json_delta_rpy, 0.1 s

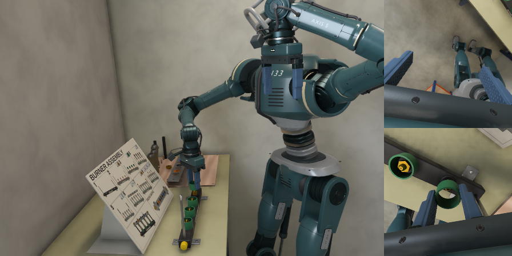R 376 -149 73, 0 0 -100, 18 -98 1, 37. L 290 308 475, 1 0 -100, 0 -100 0, 110. Base. Camera 842 1045 615, -36 -90 -24, -92 39 -8

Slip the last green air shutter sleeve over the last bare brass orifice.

{"right": {"position": {"x": -0.1, "y": -0.4, "z": -2.8}, "grip": 0.00}}
